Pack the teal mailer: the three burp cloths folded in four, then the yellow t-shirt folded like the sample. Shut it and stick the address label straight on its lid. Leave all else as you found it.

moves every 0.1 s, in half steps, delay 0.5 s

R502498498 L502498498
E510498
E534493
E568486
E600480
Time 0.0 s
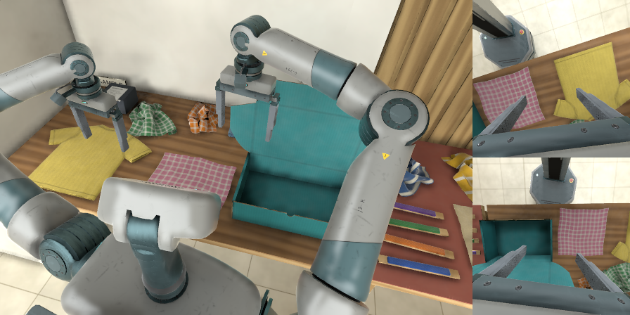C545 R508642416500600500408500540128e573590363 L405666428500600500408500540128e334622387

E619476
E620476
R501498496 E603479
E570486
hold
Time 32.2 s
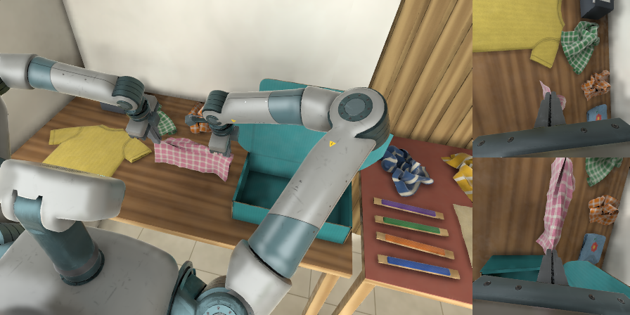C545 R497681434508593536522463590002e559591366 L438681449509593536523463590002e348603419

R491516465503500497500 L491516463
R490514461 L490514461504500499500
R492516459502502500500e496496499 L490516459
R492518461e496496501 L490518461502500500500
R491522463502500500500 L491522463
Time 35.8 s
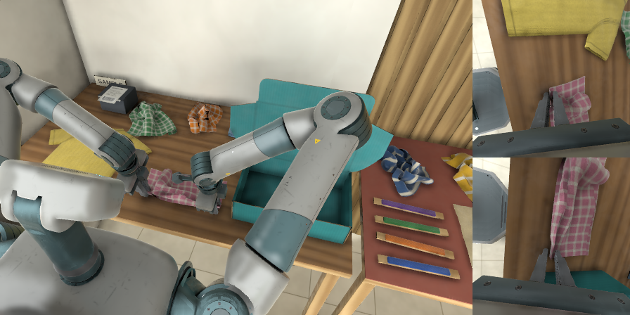C545 R488710400506597524523475594018e556600375 L430710415505597524523475594018e352614425

R494472477486500503500 L494472475486500503500
R494470477486500503500 L494472475486500503500e493480489
R496478483490500502500 L498478482490500502500
L500488490
R499496494
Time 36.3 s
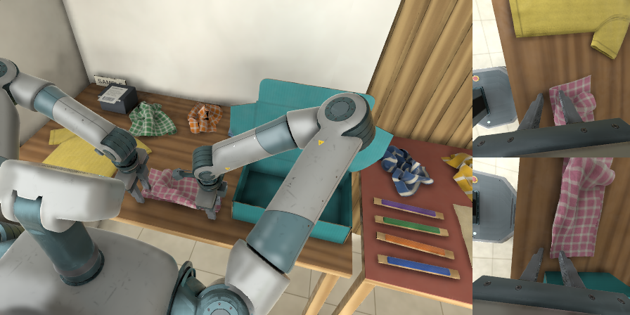C545 R487707397504599516524483596044e557599373 L429707412504599516523483596044e350613424

hold
hold
R495490503498486500500e498496499 L490484509498500500500
R488482509496472499503 L481472521496500501500
R483474516494462499500 L473462533494500501500
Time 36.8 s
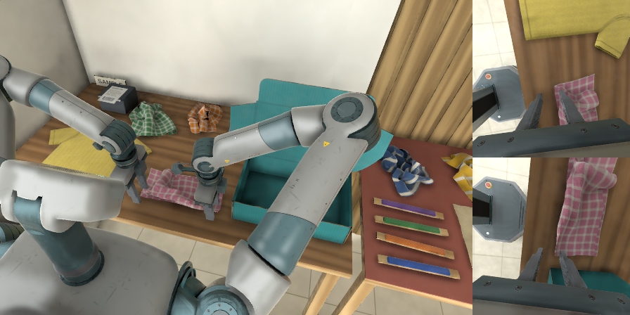C545 R487704394503599510524490597044e558598371 L428704409502599510523490597044e349610423

R480474517492460500500 L470460536492500502500
R482476519492458500500 L470460538492500502500
R481478517492458500500 L472462538492500502500
R482480519494458499500 L474464537494500501500
R480482519494458501503 L477466539494500501500
R480488519494458499500e486514520 L477468541494500501500
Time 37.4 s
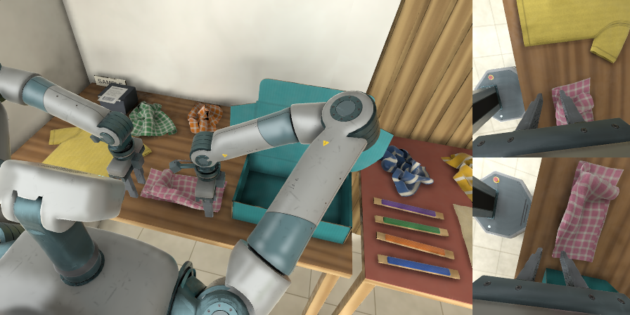C545 R484700397502600507506493600047e557597372 L425699413501600507523493597044e343609420

R480492519494458499500e483514523 L479470542494500501500
R479496522496458499500e480514526 L479472542
R477496522498458500500e481518525 L479474542
R475498523500456500500e481520525 L479476542
R475500525500456500500e480520526 L482476544
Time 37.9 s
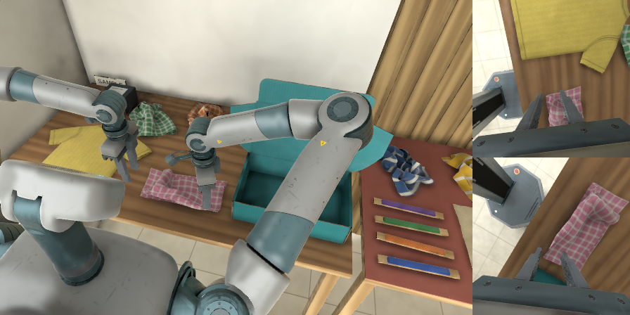C545 R480697401500600502475498597050e556600375 L419691422501600502524498597044e335610417

R474500527500456500500 L482476546
R472500528500456502500 L482476546
R472502528500456502500 L482476546
R472502528500456500500 L482478546
R472502528500456500500 L485478549e504496501
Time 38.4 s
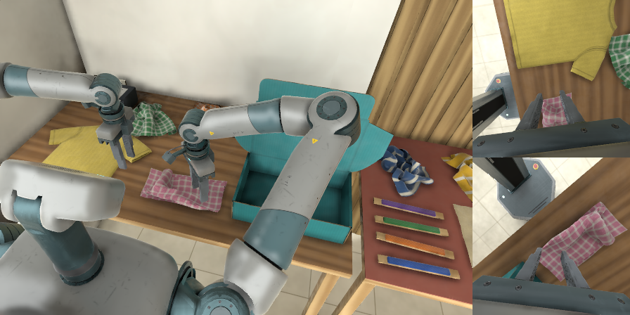C545 R475696406500600500446500584050e552603380 L415686431500600500524500597044e332610415

R472502528502456500500 L488480550
R476504527502456500500 L488482552
R475506525502456500500e477520522 L490484552
R477506522500456502500e478518520 L491486554
R480506519500456502500 L493486557
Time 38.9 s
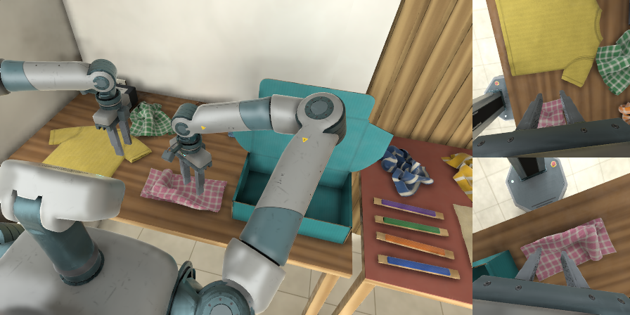C545 R469697412500600499422501563050e546607385 L411682441500600500524500597044e330611414

R483506514500454500500 L494490559
R486508512500458500500 L497492563
R490518509500470500500 L500496568
R491532506 L504496575e543506524
R493548504 L506498583e552506526
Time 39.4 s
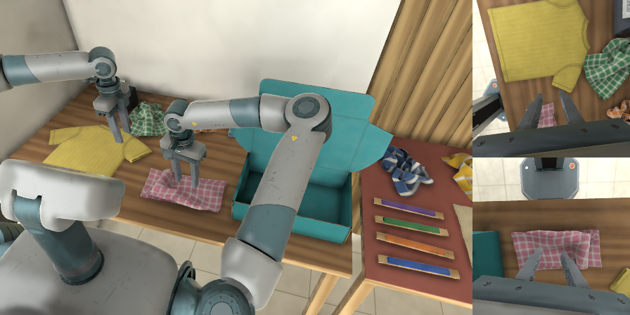C545 R464698418500600500406500535050e542611390 L408679453500600499524500597044e332611416

R496556501 L508498584e556506527
R498546499 L507498562
hold
hold
hold
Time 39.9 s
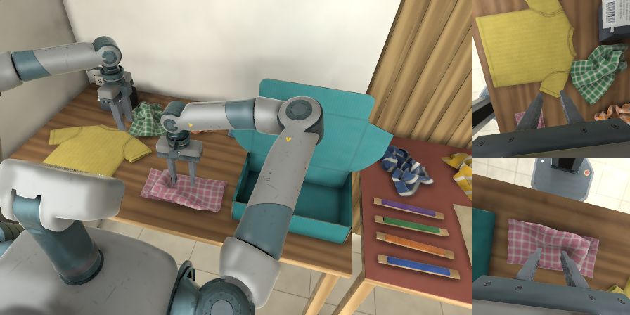C545 R461703420500600499401500515050e539616393 L408678468500600499524501597044e339612420

hold
hold
hold
hold
R503498497 L503498497
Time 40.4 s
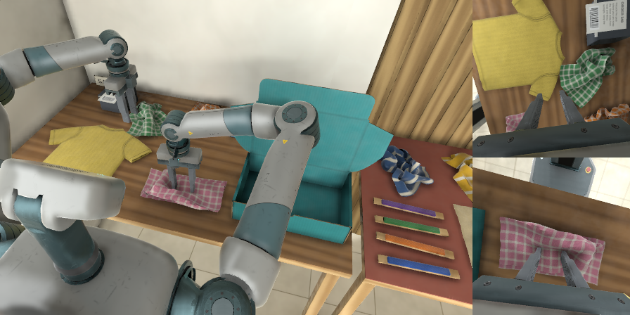C545 R461709420500600499401500516050e538619394 L409678476500600500524500597044e343613422

hold
hold
hold
hold
R501504498
R501514498
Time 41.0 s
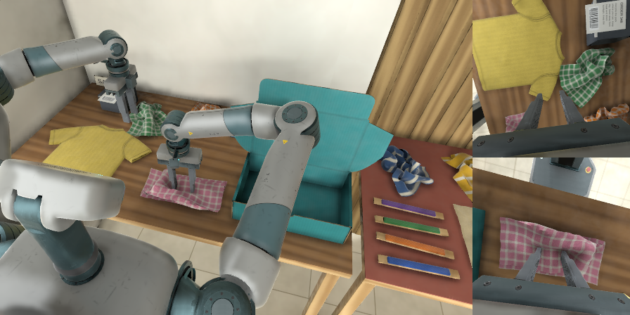C545 R461709420500600499401500516050e539619394 L409678476500600500524500597044e344613422

R501520498
R501520498
R501514498
R501514498
R501512498500500500500
R501508498
hold
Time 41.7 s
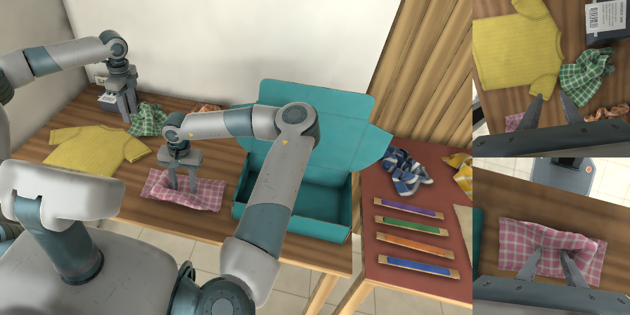C545 R461711420500600499401500516050e539621395 L409678476500600500524500597044e344613422

R501506498
R501506498500500500493 L501496498
hold
hold
R501506498500500500497
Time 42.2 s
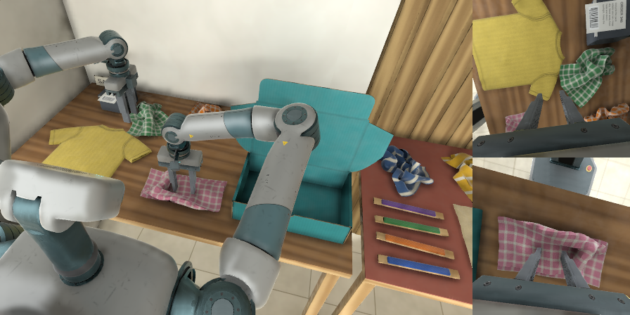C545 R461711420500600500401500515050e539621395 L409678476500600500524500597044e344613422

hold
hold
R501506498500500500495
hold
hold
hold
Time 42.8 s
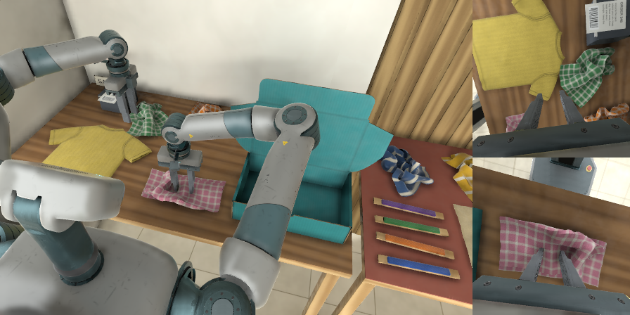C545 R461711420500600500401500515041e539621395 L409678476500600500524500597044e344613422

R501506498500500500493
hold
R501506498500500500497
hold
R501506498500500500495
hold
